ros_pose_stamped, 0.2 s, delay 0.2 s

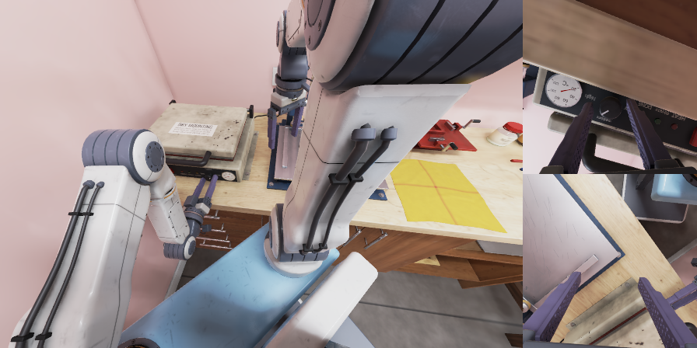R 501 -348 1135, 0 0 -100, 0 100 0, 80. L 649 -134 953, 71 -70 -5, 62 66 -42, 46. Camera 220 -47 1463, 50 -39 -77, -61 -79 0
right_pose: {position: {x: 0.5013, y: -0.3476, z: 1.1355}, orientation: {x: 0.000, y: -1.000, z: 0.000, w: 0.000}}
right_gripper: {position: 0.0800}
left_pose: {position: {x: 0.6493, y: -0.1345, z: 0.9527}, orientation: {x: 0.125, y: 0.714, z: -0.394, w: 0.564}}
left_gripper: {position: 0.0460}

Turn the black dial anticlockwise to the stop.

right_pose: {position: {x: 0.5013, y: -0.3476, z: 1.1356}, orientation: {x: 0.000, y: -1.000, z: 0.000, w: 0.000}}
left_pose: {position: {x: 0.6527, y: -0.1378, z: 0.9527}, orientation: {x: 0.124, y: 0.709, z: -0.397, w: 0.570}}
